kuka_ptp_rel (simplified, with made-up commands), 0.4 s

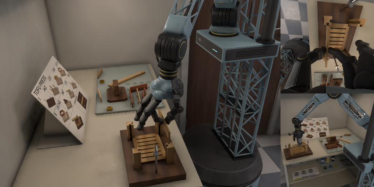R joints -54 43 -7 93 2 41 48, 552 547 157, 8 -1 -100, 100 0 8, 1, tips 0 -14 175, 30 96 176, 0 10 177, -30 96 176. Torso joints 581. Camera 752 1290 687, -13 -87 -48, -98 18 -4

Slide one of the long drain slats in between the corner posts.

PTP_REL {A1 -0.26, A2 0.73, A3 0.02, A4 -0.93, A5 0.01, A6 0.24, A7 0.33}
GRIP(0.0)
